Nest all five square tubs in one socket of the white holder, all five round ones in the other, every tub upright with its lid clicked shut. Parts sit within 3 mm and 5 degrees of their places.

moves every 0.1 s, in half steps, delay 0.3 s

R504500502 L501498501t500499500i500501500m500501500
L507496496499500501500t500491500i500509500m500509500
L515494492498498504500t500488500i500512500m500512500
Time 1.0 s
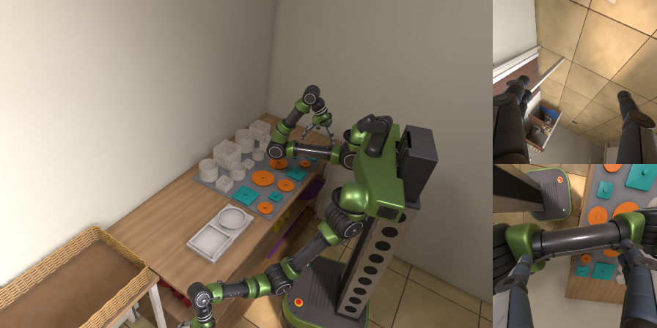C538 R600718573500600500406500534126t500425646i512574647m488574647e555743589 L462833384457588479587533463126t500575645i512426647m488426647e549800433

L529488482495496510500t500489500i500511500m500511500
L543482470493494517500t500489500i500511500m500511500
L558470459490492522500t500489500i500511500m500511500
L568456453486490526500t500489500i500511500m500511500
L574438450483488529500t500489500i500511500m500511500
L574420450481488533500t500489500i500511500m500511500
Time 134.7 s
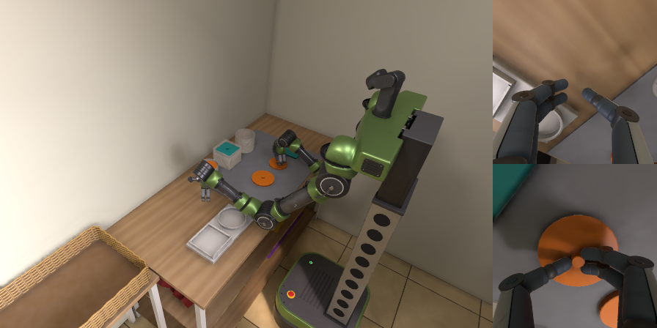C538 R565799628500600500533500406010t500487628i512516630m488514630e636778567 L466782534500600500500500600021t500520645i512482646m488482646e538762487

Rm500496498
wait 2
R503500499
R501496498
R498482499
R490468501
R471450505
R447438509
R419428515
R400422519
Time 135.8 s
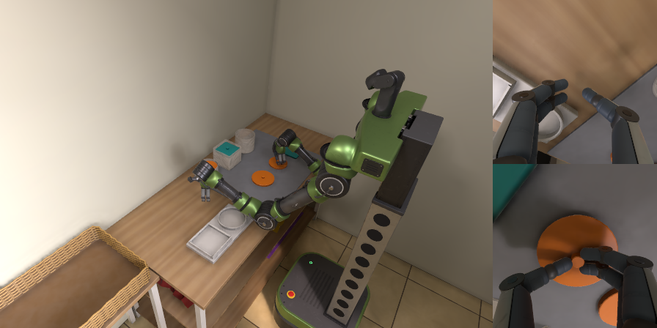C538 R564797628501600500534499406009t500488628i512516630m488513630e635778568 L466782534500600500500500600021t500520645i512482646m488482646e538762487

R387418521
R383416523
R381418524
R379424522
R375438522
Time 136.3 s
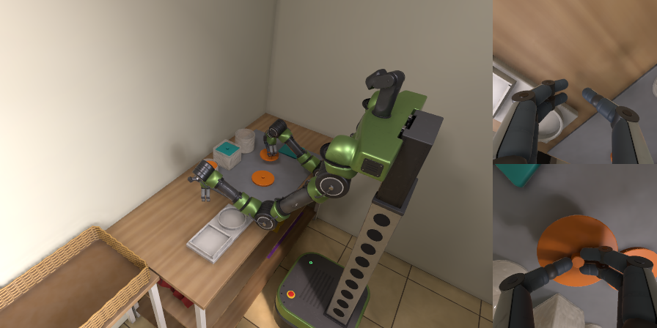C538 R548784631501600500533499406009t500488628i512516630m488513630e618771577 L465782534500600500500500600021t500520645i512482646m488482646e538762487

R371452524
R367468527
R364478527
R369486523
R382490522
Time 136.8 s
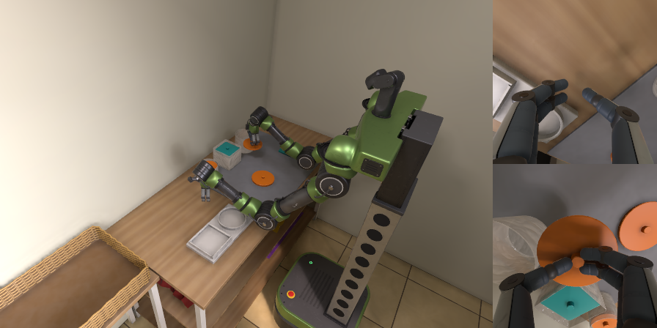C538 R522770636501600499533499406009t500488628i512516630m488513630e595754585 L466782534500600500500500600021t500520645i512482646m488482646e538762487

R409494516i500494497m500496498
R438496512
R468498506
hold
hold
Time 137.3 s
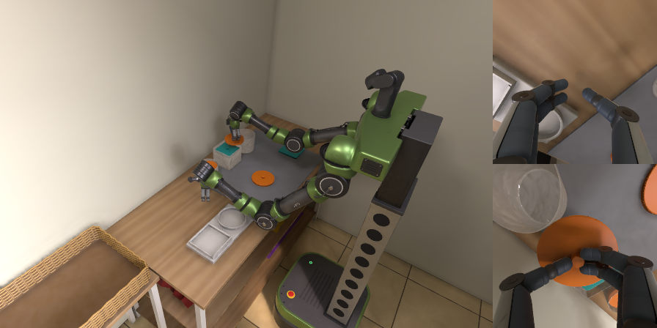C538 R495767641502600499534499406009t500488628i512516630m488513630e577730590 L465782534500600500500500600021t500520645i512482646m488482646e539762487

R502498501501498503500
hold
hold
hold
hold
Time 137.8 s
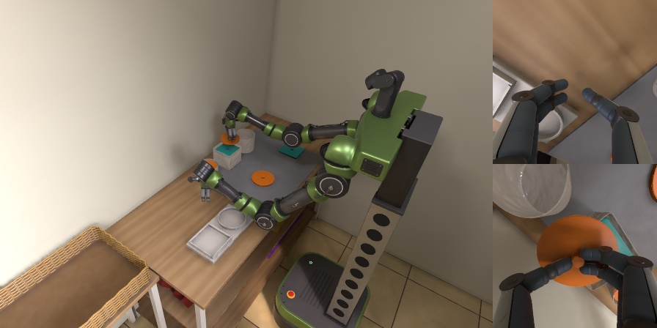C538 R491767642501600500534499406009t500488628i512516630m488513630e575725591 L466782534500600500500500600021t500520645i512482646m488482646e539762487

hold
R504498500
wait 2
B500503500
B500512500
B500525500
B500537499
B500547500
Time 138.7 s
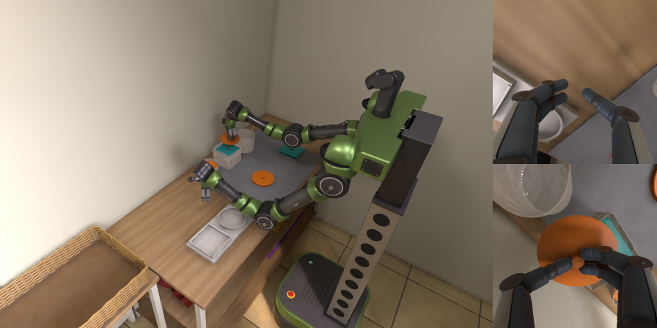C538 R491767642500600500534500406009t500488628i512516630m488513630e575725590 L465782534500600500500500600021t500520645i512482646m488482646e538762486

B500555500
B499558500
B499558500
B500555500
B500550500
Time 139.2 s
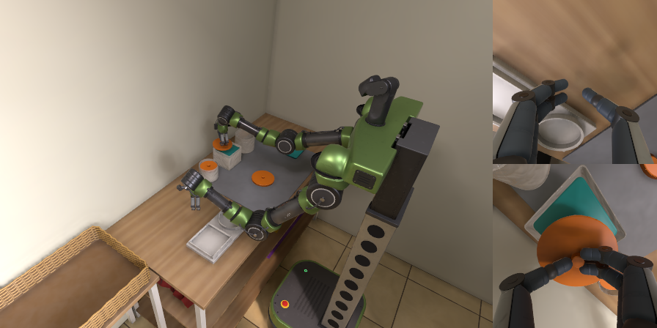C538 R478767624500600500534500406009t500488628i512516630m488513630e563725573 L453782517500600500500500600021t500520645i512482646m488482646e526762469

B500541500
B500530500
B500517500
hold
hold
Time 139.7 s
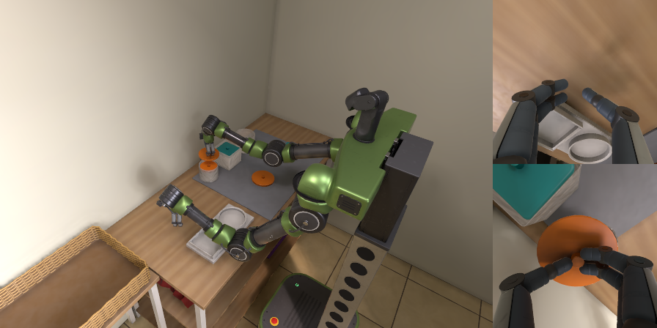C538 R461766599500600500534500406009t500488628i512516630m488513630e545725548 L435783492500600500500500600021t500520645i512482646m488482646e508762444

Rt500504499i500494496
hold
hold
hold
hold
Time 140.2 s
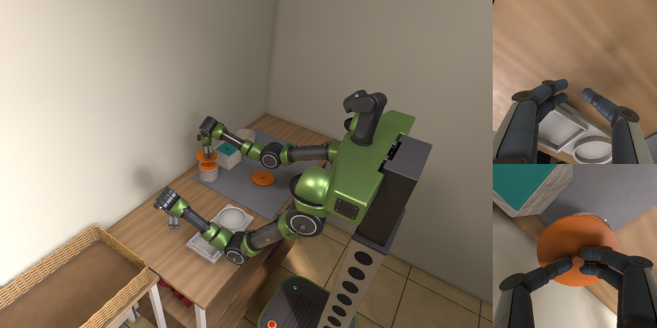C538 R460767599500600500534500406009t500488628i512515630m488513630e544725547 L435782491500600500500500600021t500520645i512482646m488482646e508762443

hold
hold
hold
hold
R504506498
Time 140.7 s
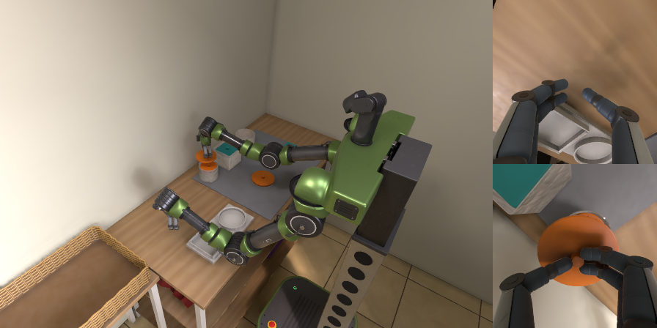C538 R460767598500600500534500406009t500488628i512516630m488513630e544725546 L434782490500600500500500600021t500520645i512482646m488482646e507762442

R502514497
R502522497
R501522498500502500500
R503516499
hold
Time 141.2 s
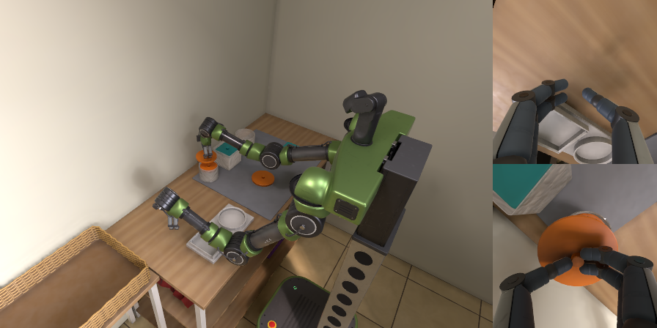C538 R460768598500600500534500406009t500488628i512516630m488513630e544725546 L434782490500600500500500600021t500520645i512482646m488482646e507762442

hold
hold
hold
hold
hold
R509500494
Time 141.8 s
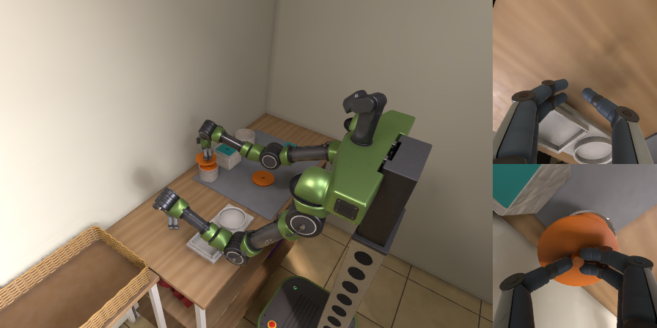C538 R459771598500600500533500406009t500488628i512516630m488513630e544726546 L434782490500600500500500600021t500520645i512482646m488482646e507762442

R515502488502500501500
R519508481
R520516480502500501500
R517524485
R511530490
R506530494
R504532498
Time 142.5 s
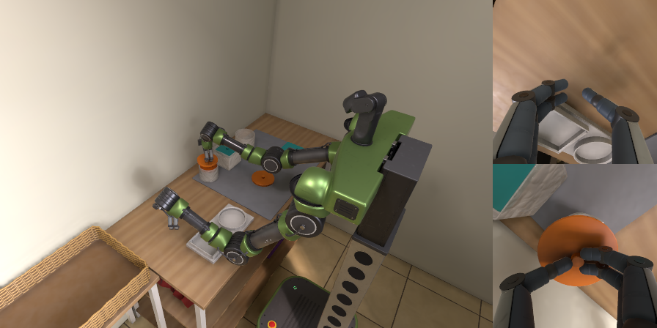C538 R462773595500600501533501406009t500488628i512516630m488513630e547732544 L434782490500600500500500600021t500520645i512482646m488482646e507762442

R504532498
R504530500
R503524499
R503526499
hold
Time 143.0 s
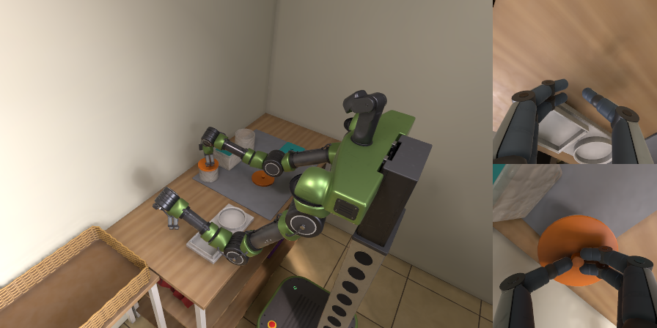C538 R463779594500600501533501406009t500488628i512516630m488513630e548734543 L434782490500600500500500600021t500520645i512482646m488482646e507762442

Rt500505498i500495499
hold
hold
R506520499
R506514499
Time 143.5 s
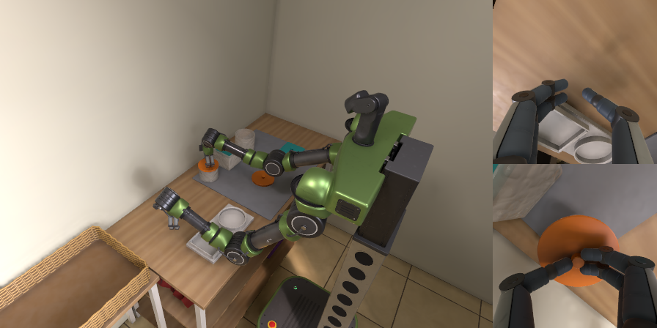C538 R463780594499600501534501406009t500489627i512516629m488513629e548734543 L435782490500600500500500600021t500520645i512482646m488482646e507762443

R506504499
R506488499
R506466499
R506438502
R509410508t500505497i500494497m500494497
R516394515
R523382527
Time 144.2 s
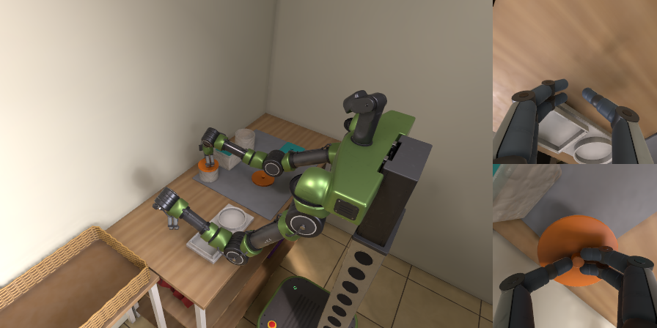C538 R463778594500600501533500406009t500489628i512516630m488513630e548734544 L434783490500600500500500600021t500520645i512482646m488482646e507762442

R527378539
R538386552
R548402566
R561428584
R571452597
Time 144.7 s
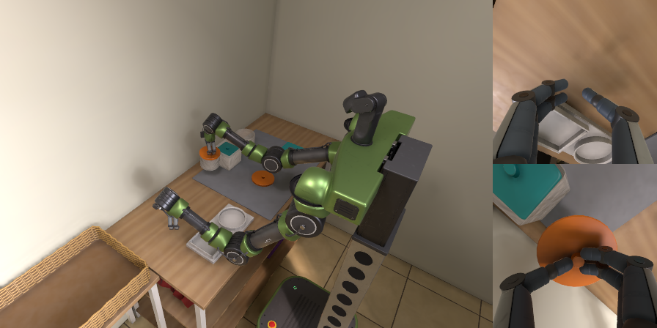C538 R465758598499600501533501406008t500489627i512516630m488513630e546729547 L434782490500600500500500600021t500520645i512482646m488482646e507762442

R578474609
R582488616
R585494620
R586498621
R585498620
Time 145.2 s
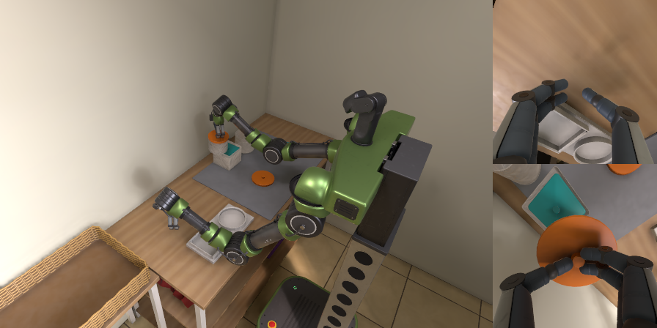C538 R479744618500600501533501406008t500489627i512516630m488513630e551725560 L434782490500600500500500600021t500520645i512482646m488482646e507762442

R585498620
R584498617
R582502614
R573506601
R561510584
